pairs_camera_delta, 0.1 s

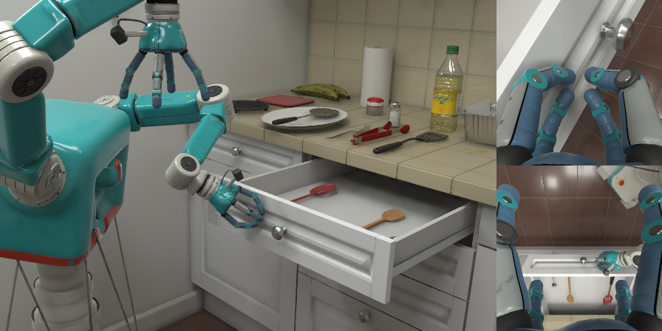R -149 -127 1013, -2 95 30, 4 -30 95, 126, tips 0 -73 123, 72 0 123, 0 72 123, -72 0 123. L 22 126 1400, 83 52 17, 18 3 -98, 20, tips 0 17 123, 14 0 122, 0 -16 123, -16 0 123. Camera 1347, 2 -96 -30

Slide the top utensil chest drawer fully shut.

R: position x=+0 y=+0 z=+0 middle middle_x=+0 middle_y=+0 middle_z=+0 | L: position x=+45 y=-8 z=+43 rotation rx=+2.1 ry=-3.0 rz=-3.9 grip=+1 thumb thumb_x=+0 thumb_y=+0 thumb_z=+0 index index_x=+8 index_y=+0 index_z=+2 middle middle_x=+0 middle_y=+0 middle_z=+0 ring ring_x=+0 ring_y=+0 ring_z=+0
